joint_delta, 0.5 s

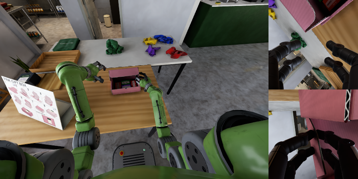R joints 0 -5 12 102 49 -39 -115, 656 -114 926, 93 34 -14, -34 94 3, 0, tips 19 -3 145, 18 9 146, -18 9 147, -18 -3 145. L joints 2 -16 71 91 53 -121 2, 580 166 1065, 74 -17 -65, -43 62 -65, 45, tips 19 31 147, 18 -30 146, -18 -31 147, -18 31 147. Torso joints 637. Base. Camera 105 -9 1475, 59 -7 -80, -12 -99 0

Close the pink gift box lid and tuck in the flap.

R500509480505508504490500t500521488i500464474m500461470r500529482 L398613587290484350823501t500501500i500500500m500500499r500500499 T503 B500500500
